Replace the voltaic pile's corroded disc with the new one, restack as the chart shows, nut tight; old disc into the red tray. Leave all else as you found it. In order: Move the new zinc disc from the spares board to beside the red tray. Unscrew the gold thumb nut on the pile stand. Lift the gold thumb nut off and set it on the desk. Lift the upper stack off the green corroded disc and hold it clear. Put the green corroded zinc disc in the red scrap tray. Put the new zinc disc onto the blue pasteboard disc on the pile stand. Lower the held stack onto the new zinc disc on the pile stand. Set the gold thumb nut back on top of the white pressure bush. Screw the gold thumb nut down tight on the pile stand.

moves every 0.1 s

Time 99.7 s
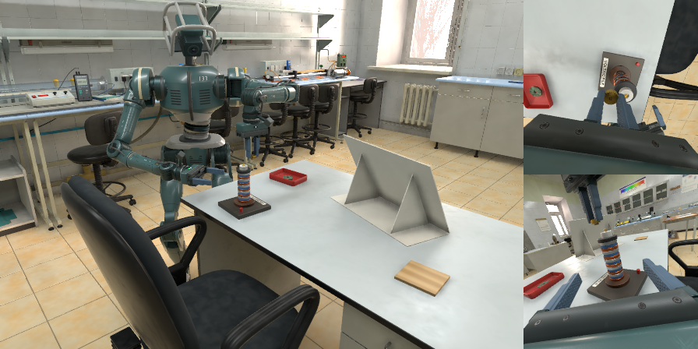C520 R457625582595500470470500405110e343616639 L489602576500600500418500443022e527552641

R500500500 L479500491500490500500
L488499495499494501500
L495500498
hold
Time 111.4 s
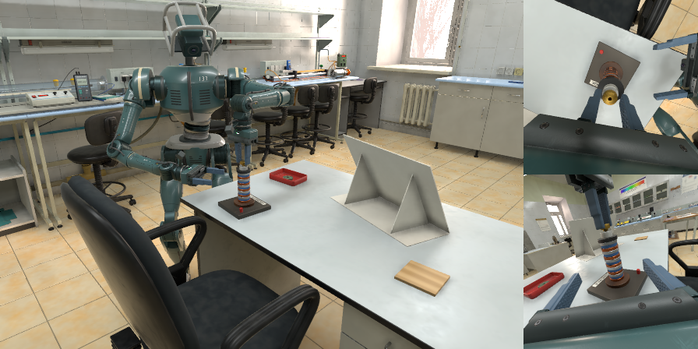C520 R457625582595500470470500405110e343616639 L483607574501600500419501558033e523555637

L500500500500446500500e500498500
L500500500499445500500
L500500500499446500500
L500501500500446500500
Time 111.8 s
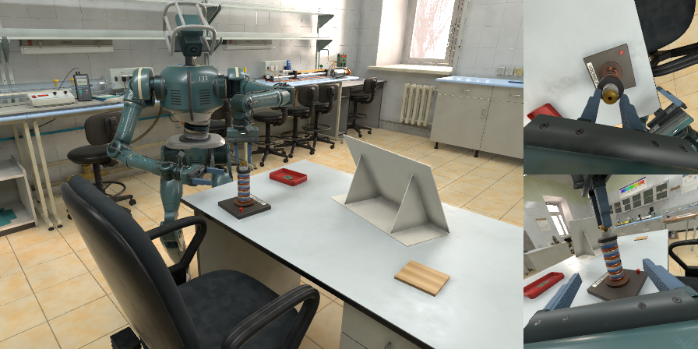C520 R457625582595500470470500405110e343616639 L483607574500600500402500479033e523555637

L500500500500445500500e501498501
L500500500499445500500
L500499500499446500500
L500500500499446500500
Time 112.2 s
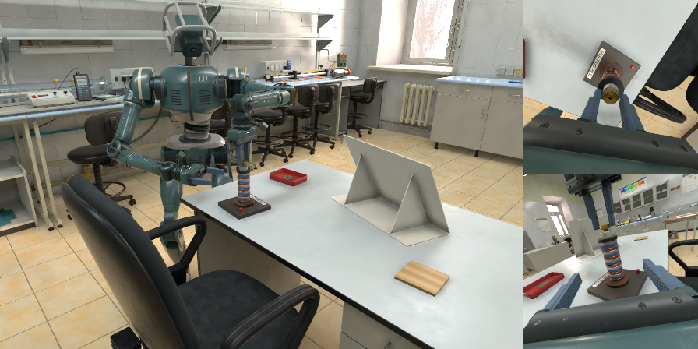C520 R457625582595500470470500405110e343616639 L483607574500600500450500413033e523555637

L500500500499445500500e500498499
L500500500500445500500
L500500500500445500500
L500500500499450500467
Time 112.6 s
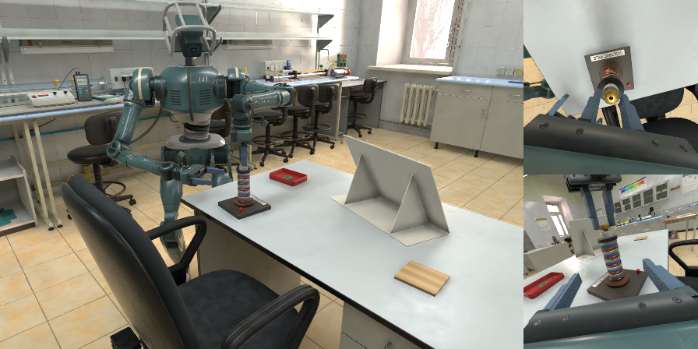C520 R457625582595500470470500405110e342616639 L483607574500600500531500405033e522555637

L500500500499470500500
L500500500500495500500
L500501501501523500500e500497500
L500501501501545500500
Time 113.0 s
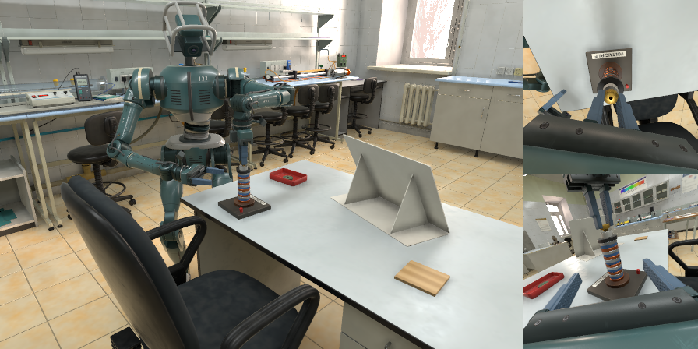C520 R457625582595500470470500405110e343616639 L483607574500600500523500403022e523555637

L500501501501553500500
L500501501501555500500
L500501500501555500500e499497498
L500501500501555500500
